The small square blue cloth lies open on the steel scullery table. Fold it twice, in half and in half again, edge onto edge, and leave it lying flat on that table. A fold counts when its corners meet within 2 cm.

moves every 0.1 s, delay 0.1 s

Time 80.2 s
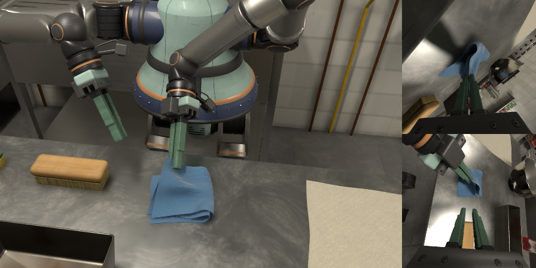C540 R459628395541578453488453412015e373594458 L488637384498552415583453470002e541559424

L520485488498474529500
L513492490499484517500
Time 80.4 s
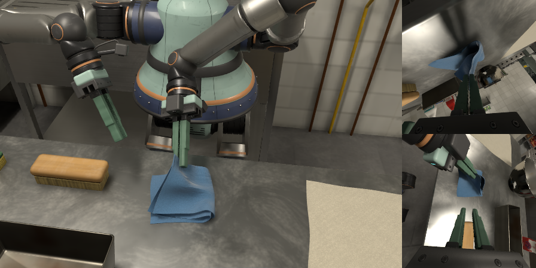C540 R459628395541578453488453413015e373594458 L493634382504551414596473489002e546560423

L500501495500497500500
R499500500 L487509501502510484500
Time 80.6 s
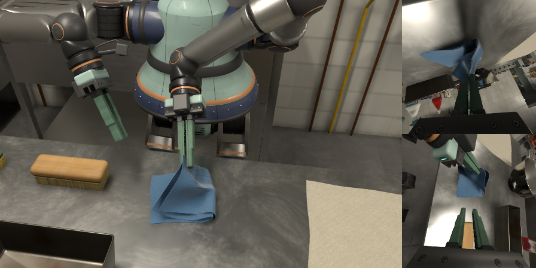C540 R459628395541578453488453413015e373594458 L493634380506550414596475492002e545560422

L479515506504520473500
L481516507509526471500
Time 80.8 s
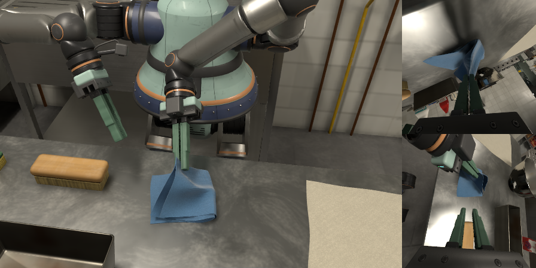C540 R459628395541578453488453412015e373594458 L489637382504552415588457478002e540560423

L487515508515529472500
L493512508519529475500
